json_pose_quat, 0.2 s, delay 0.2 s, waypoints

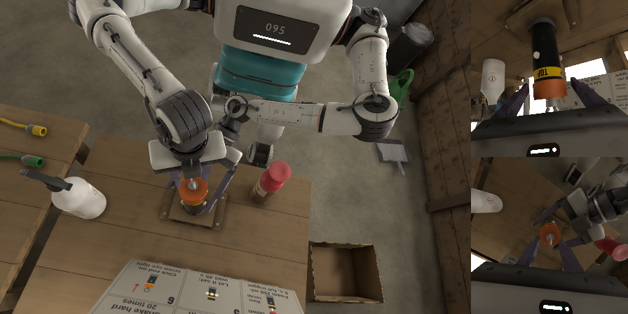R 530 -118 286, 0 0 -100, -42 91 0, 50. L 544 -120 187, 80 -29 -53, 34 94 0, 110. Base. Camera 712 -51 845, -42 4 -91, -18 97 13
{"right": {"position": [0.530, -0.118, 0.286], "rotation": [0.001, -0.212, 0.977, 0.001], "gripper": 0.050}, "left": {"position": [0.544, -0.120, 0.187], "rotation": [0.477, 0.152, 0.861, -0.086], "gripper": 0.110}, "base": [0.000, 0.000, 0.000]}

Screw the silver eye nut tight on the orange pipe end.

{"right": {"position": [0.506, -0.180, 0.319], "rotation": [0.002, -0.214, 0.977, 0.001]}, "left": {"position": [0.490, -0.100, 0.222], "rotation": [0.478, 0.149, 0.862, -0.082]}}
